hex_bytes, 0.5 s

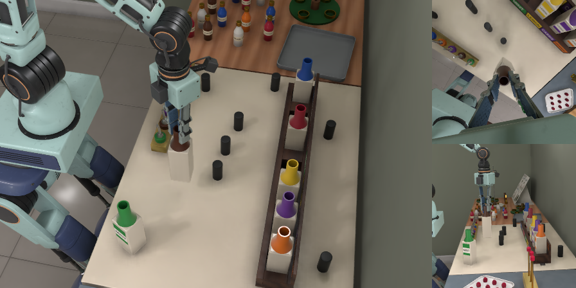R -85 881 761, -1 100 0, 65 0 -76, 26. Base. Camera 1903, 0 77 63, 100 0 0

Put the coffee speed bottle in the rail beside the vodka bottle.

E017627807F07F8820FEE800800800
